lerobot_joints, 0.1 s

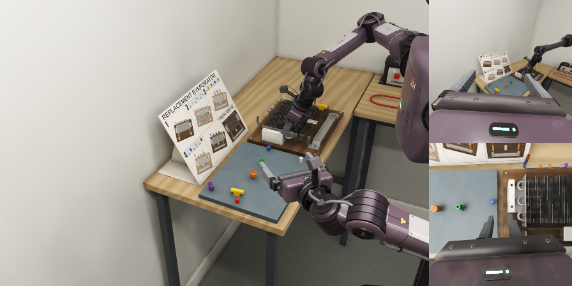R joints 79 76 -99 119 -58 -32 -38, 459 -333 116, 40 -12 -91, -28 -96 0, 30. L joints -19 59 38 114 -53 44 -124, 457 274 404, 44 -90 -7, -90 -44 -2, 110. Torso joints 881. Base. Camera 467 1142 1045, 15 -82 -56, -99 -15 -5
{"right_j1.pos": 79.1, "right_j2.pos": 75.6, "right_j3.pos": -99.4, "right_j4.pos": 118.6, "right_j5.pos": -58.5, "right_j6.pos": -32.2, "right_j7.pos": -38.1, "right_grip.pos": 27, "left_j1.pos": -19.4, "left_j2.pos": 59.2, "left_j3.pos": 37.8, "left_j4.pos": 114.4, "left_j5.pos": -53.3, "left_j6.pos": 44.1, "left_j7.pos": -124.3, "left_grip.pos": 100, "t1.pos": 881.2, "forward.pos": 0.0, "left.pos": 0.0, "turn_left.pos": 0.0}

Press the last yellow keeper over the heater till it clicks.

{"right_j1.pos": 82.0, "right_j2.pos": 64.5, "right_j3.pos": -101.5, "right_j4.pos": 114.6, "right_j5.pos": -62.1, "right_j6.pos": -32.9, "right_j7.pos": -30.1, "right_grip.pos": 27, "left_j1.pos": -19.3, "left_j2.pos": 59.2, "left_j3.pos": 38.0, "left_j4.pos": 114.4, "left_j5.pos": -53.4, "left_j6.pos": 44.1, "left_j7.pos": -124.2, "left_grip.pos": 100, "t1.pos": 880.1, "forward.pos": 0.0, "left.pos": 0.0, "turn_left.pos": 0.0}
